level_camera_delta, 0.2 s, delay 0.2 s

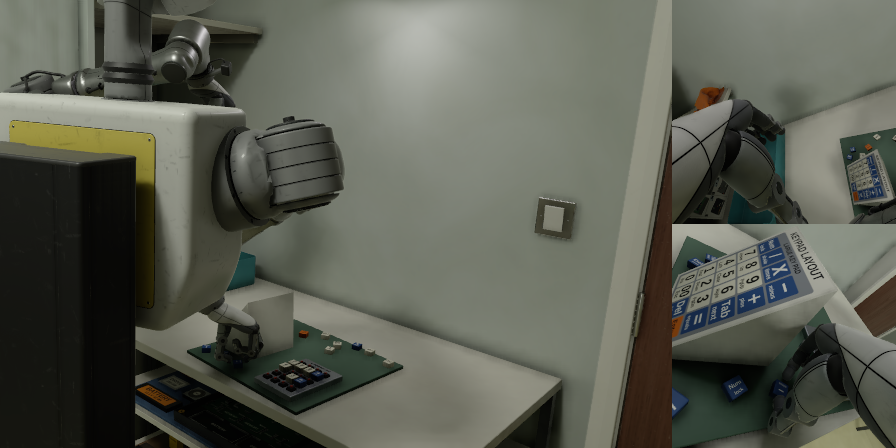R -180 600 1309, 0 100 0, 98 0 22, 12, tips 16 31 122, 18 71 124, 7 47 80, -10 44 71. L -254 128 1415, 0 100 0, -32 0 -95, 104, tips 9 10 133, 25 -112 135, 6 -113 135, -11 -113 131. Base. Camera 621, 1 20 98, 100 -7 0

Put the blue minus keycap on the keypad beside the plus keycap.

R500502500500501500492t501505500i501494500m499500500r499500500 L500500500500500500500 B500500500
